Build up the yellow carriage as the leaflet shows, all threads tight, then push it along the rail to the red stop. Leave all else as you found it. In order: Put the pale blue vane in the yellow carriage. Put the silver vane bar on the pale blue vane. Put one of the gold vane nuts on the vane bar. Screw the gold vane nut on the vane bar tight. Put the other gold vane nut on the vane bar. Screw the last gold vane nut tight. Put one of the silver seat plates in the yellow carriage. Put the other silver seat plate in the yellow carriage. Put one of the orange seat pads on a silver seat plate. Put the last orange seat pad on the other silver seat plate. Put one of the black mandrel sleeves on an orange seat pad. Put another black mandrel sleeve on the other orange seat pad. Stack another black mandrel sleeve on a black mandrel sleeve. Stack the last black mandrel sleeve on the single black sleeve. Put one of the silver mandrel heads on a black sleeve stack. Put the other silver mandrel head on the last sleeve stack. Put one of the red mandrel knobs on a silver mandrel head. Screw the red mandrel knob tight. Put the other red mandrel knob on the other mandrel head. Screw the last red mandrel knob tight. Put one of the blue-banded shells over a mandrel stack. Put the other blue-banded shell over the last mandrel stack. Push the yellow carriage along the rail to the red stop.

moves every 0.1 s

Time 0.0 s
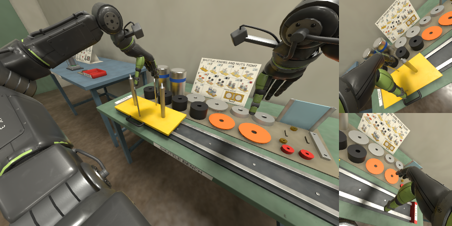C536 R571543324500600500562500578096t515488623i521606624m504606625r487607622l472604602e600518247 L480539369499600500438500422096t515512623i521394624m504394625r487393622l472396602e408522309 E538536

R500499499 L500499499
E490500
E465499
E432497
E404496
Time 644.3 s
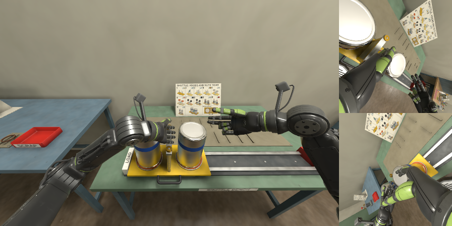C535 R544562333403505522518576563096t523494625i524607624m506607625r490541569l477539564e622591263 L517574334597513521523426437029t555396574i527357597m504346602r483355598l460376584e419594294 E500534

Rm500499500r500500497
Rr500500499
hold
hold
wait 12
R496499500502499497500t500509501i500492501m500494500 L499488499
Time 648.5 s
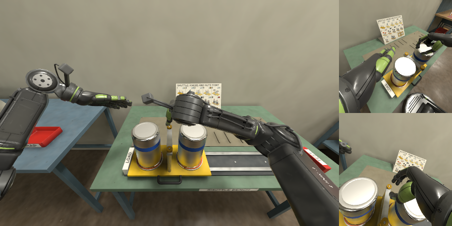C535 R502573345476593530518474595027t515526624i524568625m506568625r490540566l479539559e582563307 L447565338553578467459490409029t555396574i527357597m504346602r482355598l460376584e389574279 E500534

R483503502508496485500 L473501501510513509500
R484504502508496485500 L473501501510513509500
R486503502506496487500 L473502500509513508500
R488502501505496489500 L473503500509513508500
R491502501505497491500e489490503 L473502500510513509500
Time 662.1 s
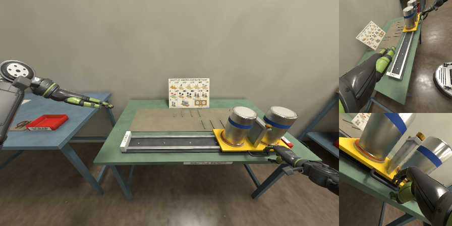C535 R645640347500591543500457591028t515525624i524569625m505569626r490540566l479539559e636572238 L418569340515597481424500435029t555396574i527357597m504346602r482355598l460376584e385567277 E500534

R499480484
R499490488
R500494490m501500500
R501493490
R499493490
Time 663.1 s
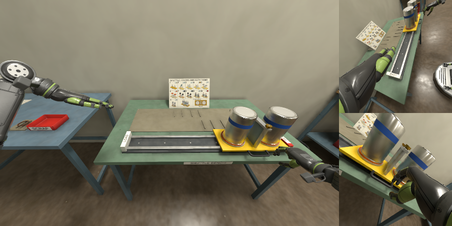C534 R645630335499591542499458591028t515525624i524568625m506569625r490540566l479539559e638563227 L418569340516597481424500435029t555396574i527357597m504346602r482355598l460376584e385567277 E500534

R500490488e498505483
R500492487e497506481
R500491487e496509481
R500489482e495509478
R500485477e492512471
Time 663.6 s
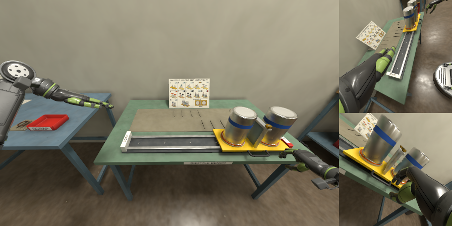C534 R645625328499590543499457590028t515525624i524568625m506569625r490540566l479539559e636566216 L418569340516597481424500435029t555396574i527357597m504346602r482355598l460376584e385568277 E500534

R500486477e491512472
R500488482500501500500e492510479
R499493490e495507488
R499497496
hold
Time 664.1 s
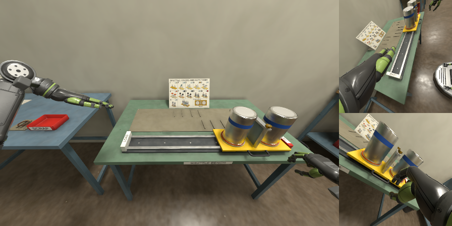C534 R645620321499590543500457590028t515525624i524568625m506569625r490540566l479539559e632571207 L418569340516597481424500435029t555396574i527357597m504346602r482355598l460376584e386567278 E500534

hold
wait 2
R499499500
R498499500
R498499500
hold
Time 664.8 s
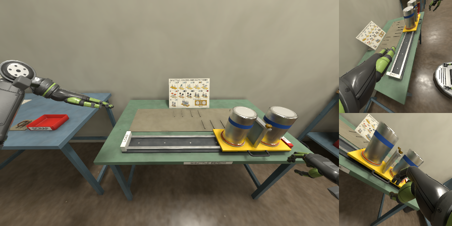C534 R644620321499590543500457590028t515525624i524568625m506569625r490540566l479539559e633570207 L418569340515597481424500435029t555396574i527357597m504346602r482355598l460376584e385567277 E500534

hold
hold
hold
hold
hold
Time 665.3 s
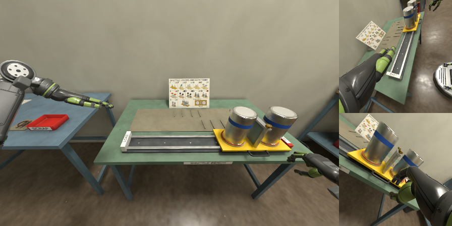C534 R644620321499590543500457590028t515525624i524568625m506569625r490540566l479539559e633570207 L418569340515597481424500435029t555396574i527357597m504346602r482355598l460376584e385567277 E500534

hold
hold
hold
hold
hold
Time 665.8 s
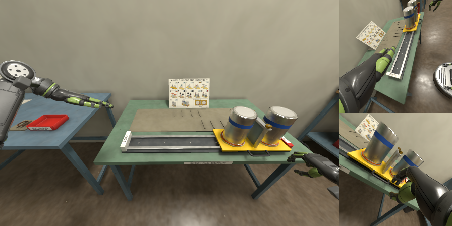C534 R644620321499590543500457590028t515525624i524568625m506569625r490540566l479539559e633570207 L418569340515597481424500435029t555396574i527357597m504346602r482355598l460376584e385567277 E500534

done
